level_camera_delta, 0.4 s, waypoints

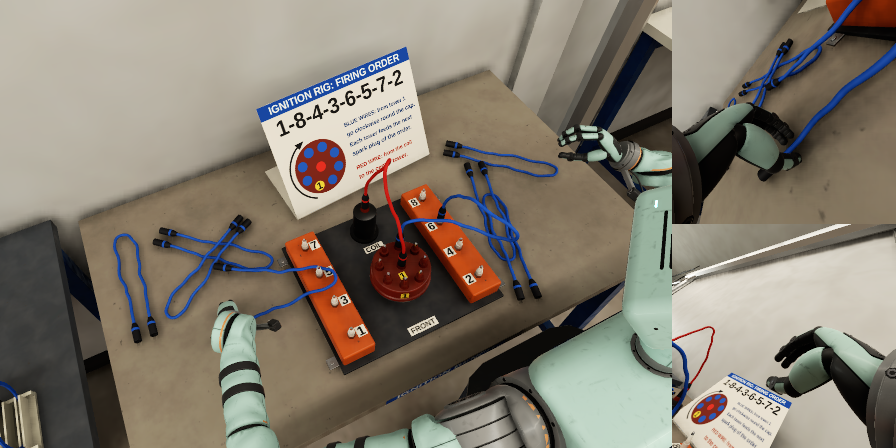R 455 784 717, -95 30 10, -28 -94 20, 22, tips 12 22 104, 20 57 105, 5 57 105. L -253 1040 438, -2 100 0, 50 1 -86, 21, tips 12 -22 104, 20 -55 105, 6 -55 105. Base. Camera 1052, -2 83 56, 100 3 0

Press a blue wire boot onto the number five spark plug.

R499500500499500500501t500500500i500500500m500501500 L500502500499500500482t502488497i499506499m500507498 B500500500
